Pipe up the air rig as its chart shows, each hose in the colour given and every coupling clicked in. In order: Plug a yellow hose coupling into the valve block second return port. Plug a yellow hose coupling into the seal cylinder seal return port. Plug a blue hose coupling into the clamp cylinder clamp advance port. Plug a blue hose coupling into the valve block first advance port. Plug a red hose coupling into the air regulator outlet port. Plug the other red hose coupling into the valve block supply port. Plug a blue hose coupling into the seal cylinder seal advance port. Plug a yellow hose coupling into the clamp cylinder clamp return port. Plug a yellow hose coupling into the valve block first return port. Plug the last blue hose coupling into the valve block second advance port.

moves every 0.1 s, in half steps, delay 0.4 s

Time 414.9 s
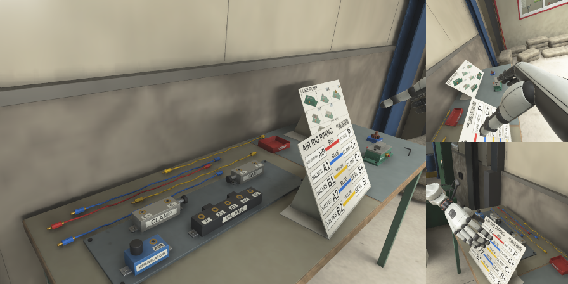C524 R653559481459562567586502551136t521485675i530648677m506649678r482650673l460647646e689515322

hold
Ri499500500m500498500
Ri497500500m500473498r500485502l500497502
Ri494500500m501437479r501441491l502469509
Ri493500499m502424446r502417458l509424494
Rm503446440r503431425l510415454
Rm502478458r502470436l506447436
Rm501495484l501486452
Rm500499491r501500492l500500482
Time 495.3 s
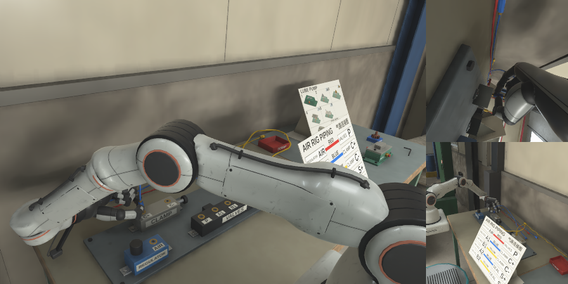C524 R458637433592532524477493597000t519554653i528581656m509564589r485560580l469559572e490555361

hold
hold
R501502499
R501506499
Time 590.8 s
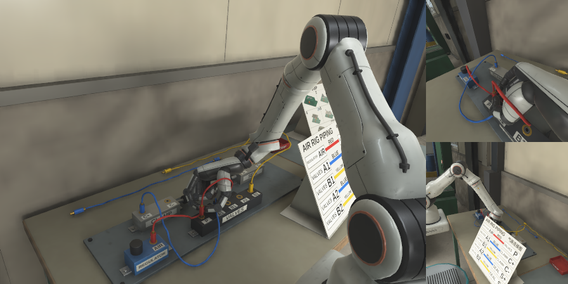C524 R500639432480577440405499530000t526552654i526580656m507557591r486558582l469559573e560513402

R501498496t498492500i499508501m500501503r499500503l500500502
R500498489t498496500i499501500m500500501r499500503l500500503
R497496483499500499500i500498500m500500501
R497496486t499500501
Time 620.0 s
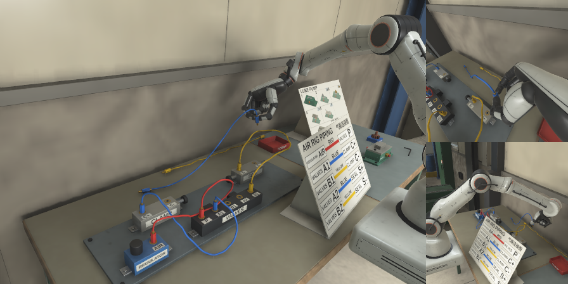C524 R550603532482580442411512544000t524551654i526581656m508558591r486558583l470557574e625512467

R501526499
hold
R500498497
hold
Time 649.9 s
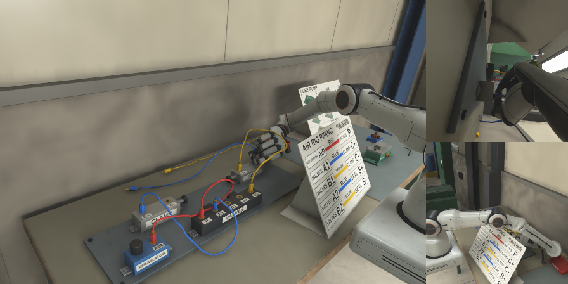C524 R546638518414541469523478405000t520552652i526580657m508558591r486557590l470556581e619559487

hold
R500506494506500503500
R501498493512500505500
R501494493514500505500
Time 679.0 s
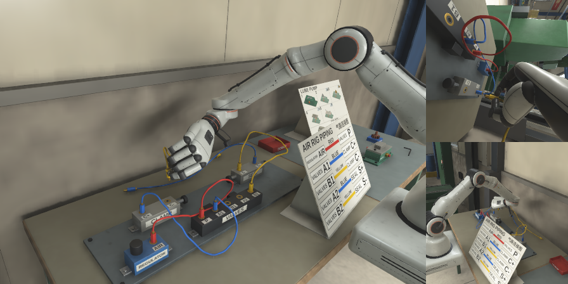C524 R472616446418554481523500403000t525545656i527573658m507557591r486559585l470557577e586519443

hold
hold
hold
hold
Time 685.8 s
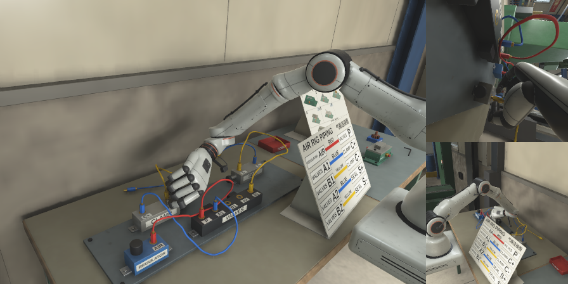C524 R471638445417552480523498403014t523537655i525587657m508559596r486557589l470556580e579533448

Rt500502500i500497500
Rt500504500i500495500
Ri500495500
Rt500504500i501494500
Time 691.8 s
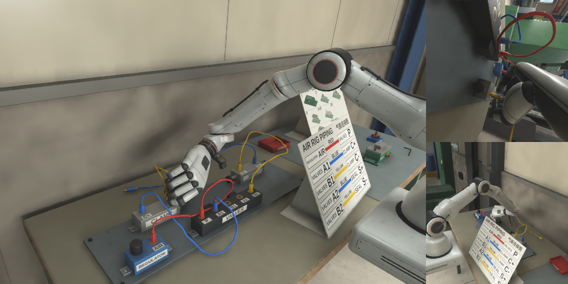C524 R470636446417552480523500403008t524545654i525588656m509562604r486556591l470555582e580532447

Ri500495500
Ri500495500
Ri500495500
Ri500498500
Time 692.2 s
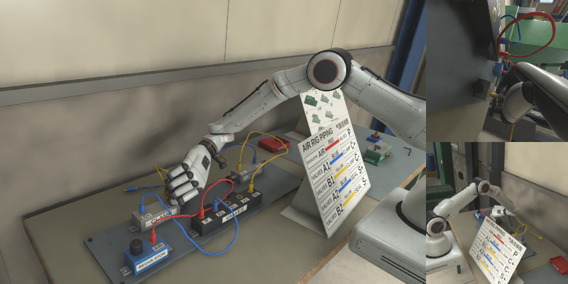C524 R470636446417552480523500403003t524549655i525584657m509562605r486557593l469556584e580532447

Rt501510497i501493496m500500498r500500498l501500499
Rt502519492i503485490m500500496r500500496l501501496
Rt503524488i505479486m500500495r500500496
R504504501490498502500t503522489m500500495r500500496l501501496
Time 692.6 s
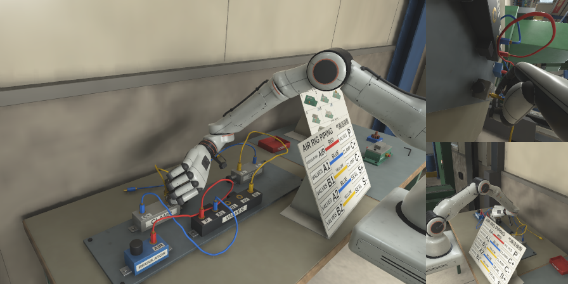C524 R470636446417552480524500403003t524546655i526579657m509561605r486557594l469556585e580532447

R503510503479498502500t503522489i505478487m500500495r500500496l501501497
R503518503475500501500m500500496r500501496l501501497
R503522500476500497500m500500496r500501496l500501497
R499524499481500488500t505522489m500500496r500501496l500501497
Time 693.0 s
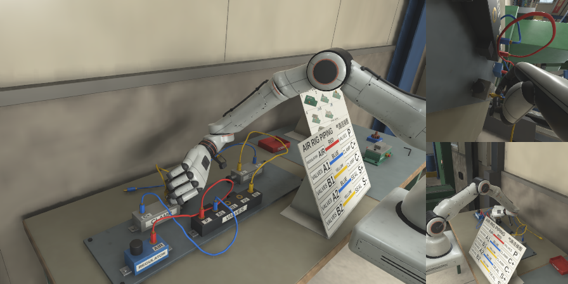C524 R470636446417552479524500403000t524550654i526578656m509562600r486557590l470557581e579534448

R497524497487500485500m500500496r499501496l500501497
R503526497486500501500m500501496r499501496l500501497
R506530497485500519500
R507530495498500520500m500502498r500502498l500501498
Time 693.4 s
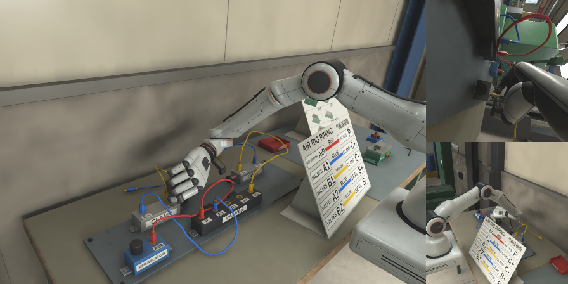C524 R470637447417548472524485404000t522551653i526578656m509562596r486558585l470558577e578541451

R504524493510500509500
R498520493514498491500
R495518493508498477500
R497516494499500486500
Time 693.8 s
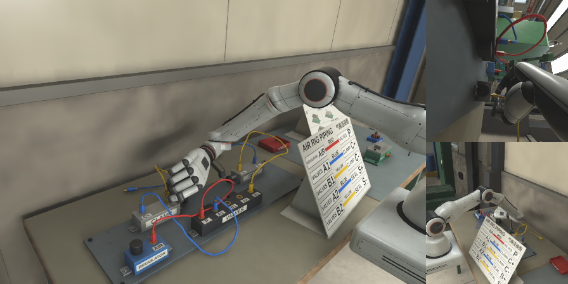C524 R470638447417545467524477406000t519551653i526579657m510563590r486559581l469559573e578547453

R500518497493500502500
R500518497492500506500
R500518497
hold
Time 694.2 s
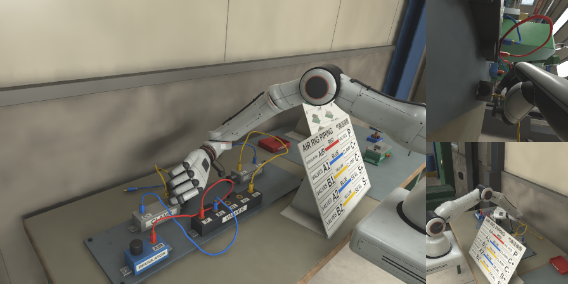C524 R470638447418550470524483404000t519551653i526579657m510564589r486560580l469560572e578543452

hold
R501508496507500501500
R503500494516500504500
R503494494520500505500
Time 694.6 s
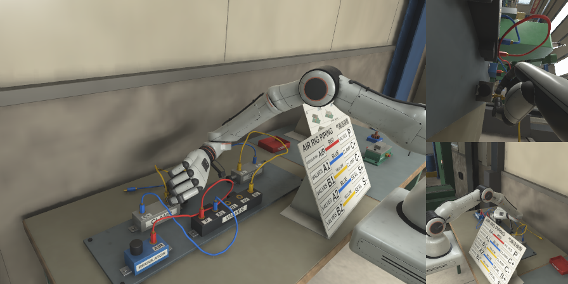C524 R470638447418548469525481405000t519551653i526579657m510564589r486560580l469560572e578545452

R504490496519498506500
R504490498513498504500
R503492500
hold
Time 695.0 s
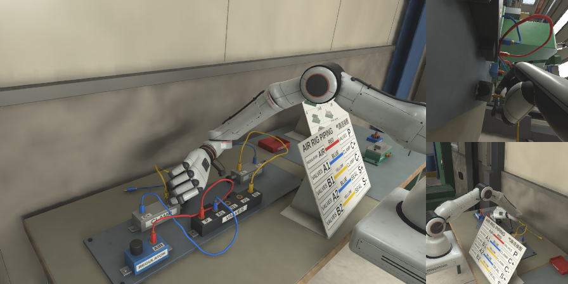C524 R470638447417548472525487404000t520551653i526578657m510564589r486560580l469560572e578541451

hold
hold
Rt505522488m500500499r499501499
R504494501
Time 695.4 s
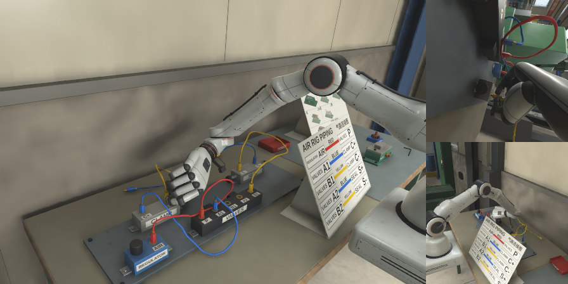C524 R470637446416548476525496403000t522551654i526578657m510564589r486560580l469560572e579536449

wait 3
R503498500506500497500
R503500497510500493500
R501502496512500490500t504522489
R501506496511500491500
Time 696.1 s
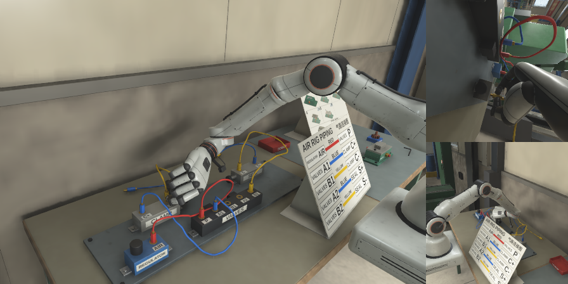C524 R470637446416548476526496403000t522551654i526578657m510564589r485561579l469560572e579536449

R503506497508500494500
hold
hold
hold
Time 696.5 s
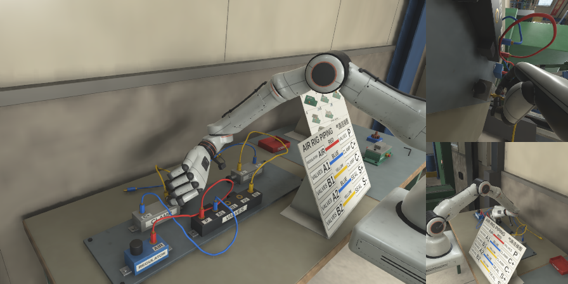C524 R470637446418553479525501403000t521551654i526578657m510564589r485561579l469560572e579533448

R501508499
R501512499501500496500
R501514499503500494500
R500516497504500493500
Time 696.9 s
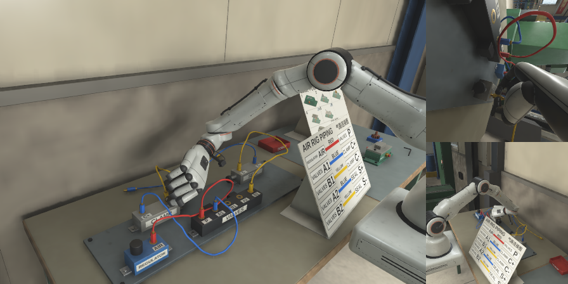C524 R470638446419556481525503403000t521551654i526578657m510564589r485561579l469560572e579532446

R500518500500500494500
R500520500494500497500t507522490
R503522500492500503500
R503524500495500509500
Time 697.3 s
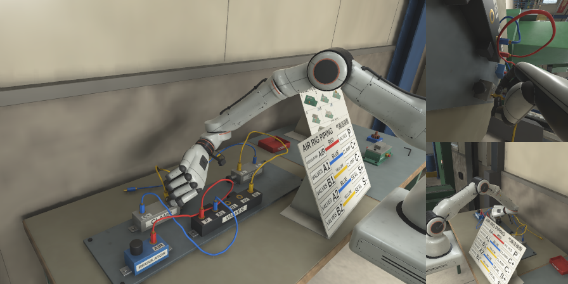C524 R470638446421558482525504403000t520551653i526578657m510564589r485561579l469560572e579532446

R503526500500498506500
R503526497506498500500
hold
R500526497501500496500
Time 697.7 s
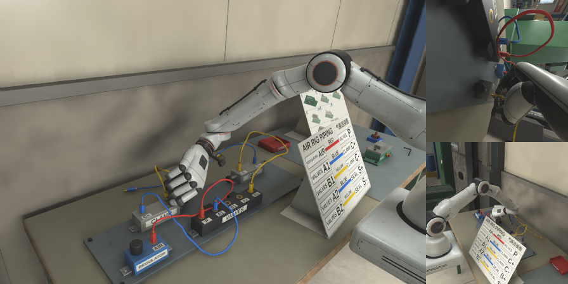C524 R470638446420557480525501403000t520551653i526579657m510564589r485561579l469560572e579533447

hold
hold
R500526497503500497500
R500524497505500494500
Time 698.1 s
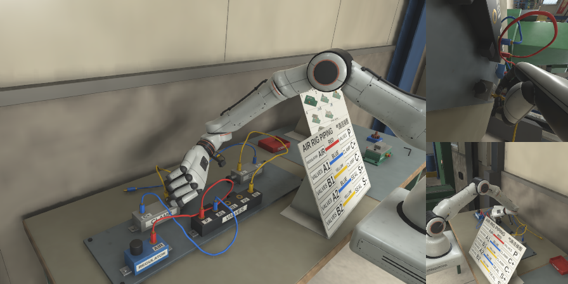C524 R470638446420556481525504403000t519551653i526579657m510564589r485561579l469560572e579533447

R498524496508498491500
R498524496508498491500
R498526496507500493500
R497526494505500494500
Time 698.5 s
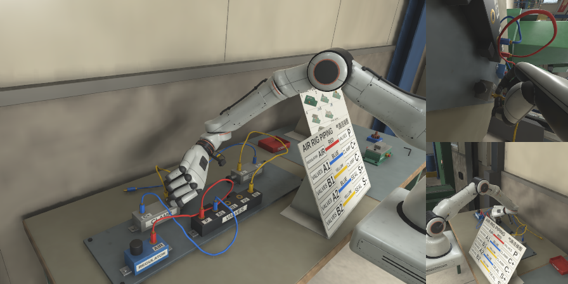C524 R470638446421558482525505403000t519551653i526579657m510564589r485561579l469560572e579532446

R498526496504498496500
hold
R498526496
hold
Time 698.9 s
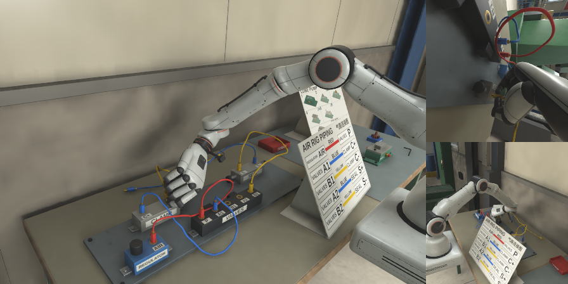C524 R470638446424563485525508404000t520551653i526579657m510564589r485561579l469560572e579530444

hold
R500526497494500500500
R500526500490500502500
R500526500489498503500
R501526501487498505500
R501526501487500505500
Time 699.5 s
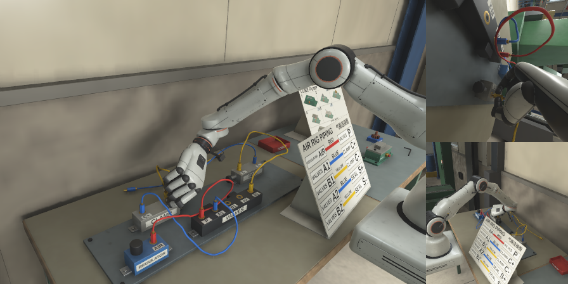C524 R470638446424564486526509404000t520551653i526579657m510564589r485561579l469560572e579530444

R501526501490500505500
R503526500492500506500
R504526501489500506500
R504526501489498506500
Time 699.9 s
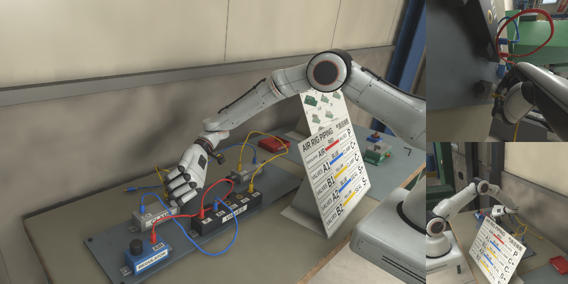C524 R470638446422559480526502403000t519551653i526579657m510564589r485561579l469560572e578534447

R504526501492498506500
hold
hold
hold
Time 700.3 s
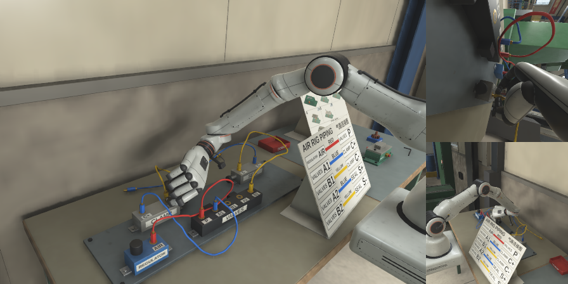C524 R471638446419554476526496403000t519552653i526579657m510564589r485561579l469560572e578537449

R503524500493500499500
R503526500489500498500
R503528500486500498500
R501522499487500499500
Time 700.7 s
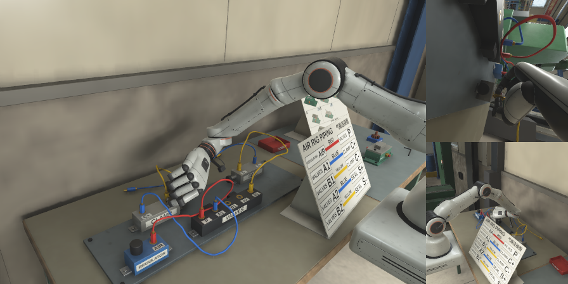C524 R471639446418552475526495404000t519552653i526579657m510564589r485561579l469560572e578538450

R501524499491500498500
R500524497494500495500
R501524496500500497500
R501524496504500501500
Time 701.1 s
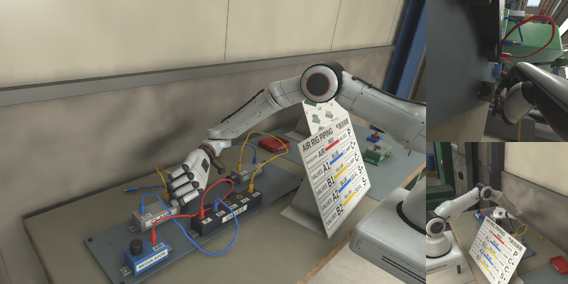C524 R471640447419551472526488404000t519552653i526579657m510564589r485561579l469560572e578542451

hold
R501524496499498499500
R500524497497498497500
hold
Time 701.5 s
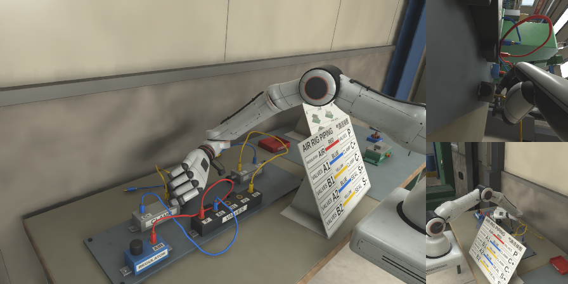C524 R471640447419551470526485405000t518552653i526579657m510564589r485561579l469560572e577544452

hold
R501514496503500500500
R501502496509500502500
R504494496513500504500
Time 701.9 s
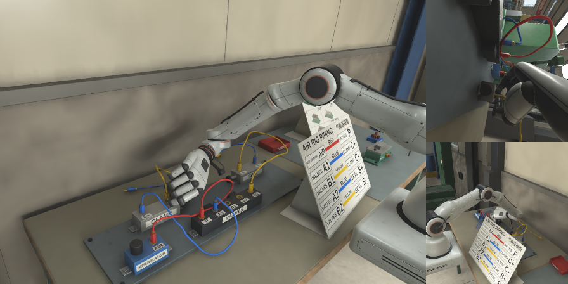C524 R471640447419551470526486405000t519552653i526579657m510564589r485561579l469560572e577543452

R503488497513500504500
R504488498
hold
hold
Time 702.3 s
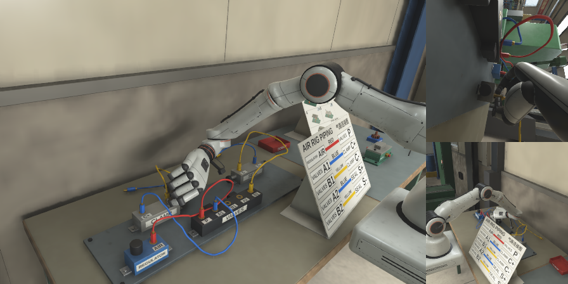C524 R471640447419552472526489404000t519552654i526579657m510564589r485561579l469560572e578541451

R503498500t503512494i503489493
R503504500t499500500i500499500
R503506500t500499500i500501500
R503504500501500499500t500498500i499501500
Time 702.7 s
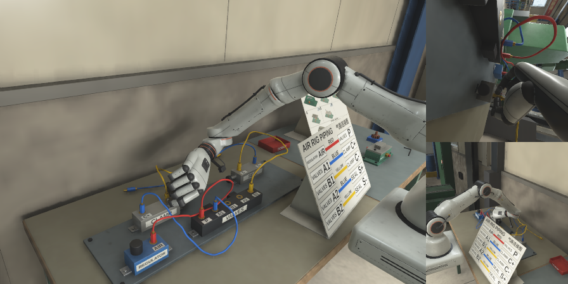C524 R471639446418552475526495404000t521551654i526578658m510564589r485561579l469560572e579537450

Rt501498500i500502499
R501498499t500497500i499502500
R503496500t501491501i498511499m500498506r500498505l501497503
R506494500t502488501i498514499m500497510l500498503
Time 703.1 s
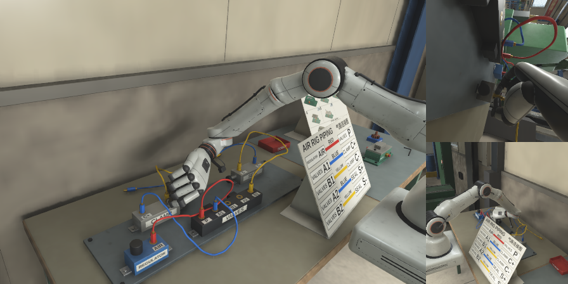C524 R471639446418551475526495404001t520549654i526579658m510564589r485561579l469560572e578538450

R519492503t503493500i499510499m499499512r500498510l500499506
R531486507t502499500m499500509r500499507l501499504
R540478504m499501506r500500505l502497505
R542472495r500500503l501498505
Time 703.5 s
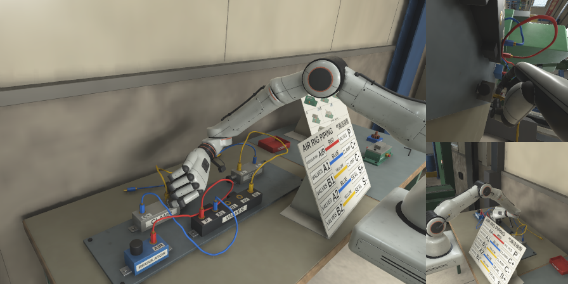C524 R471639446418552475526495404007t521545655i525584657m510563590r485560580l469559573e578537449

R546464485i500499500m500500502r500500503l501499505
R547452478l500500503
R536432479r500499502
R525414485l500500501
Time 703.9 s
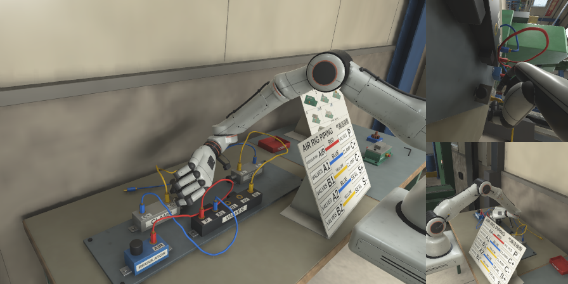C524 R477636447418552476526496404018t524539655i524594657m509562604r486558590l470556580e582530450

R512402492
R506396497
R501412499
R501436499
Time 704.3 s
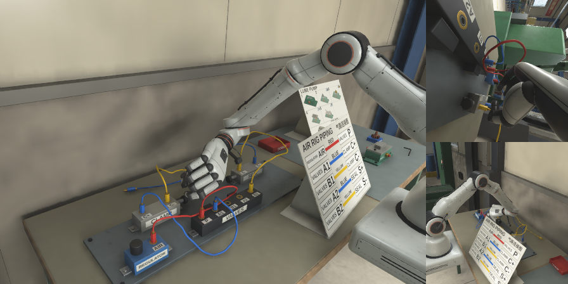C524 R485626444418552476525496403017t524539655i524594657m509561605r486558593l469555584e588519446

R501464499
hold
hold
hold
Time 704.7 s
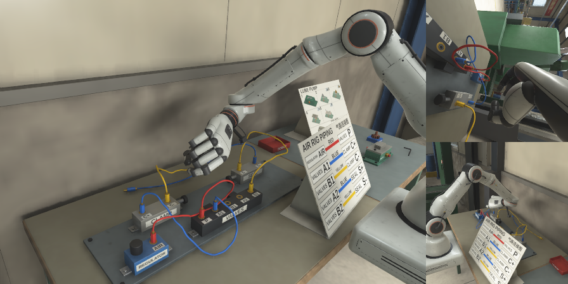C524 R487606443418552476526496403017t524539655i524594657m509561605r486557594l469555585e595508441

hold
hold
hold
R503500500
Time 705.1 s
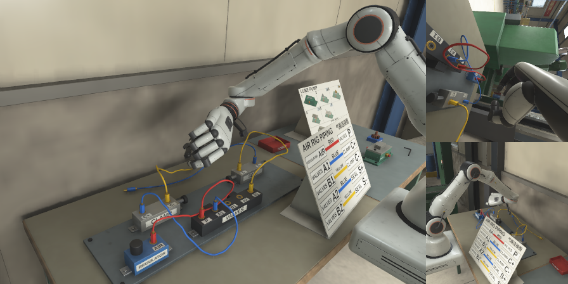C524 R487602443418552475526495404017t524539655i524594657m509561605r486557594l469555585e596506440

hold
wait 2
R504488520501504499500t501505500i501494500
R505478542503508497500t500511499i501489500
R507468569506512497500t500511500i501489500
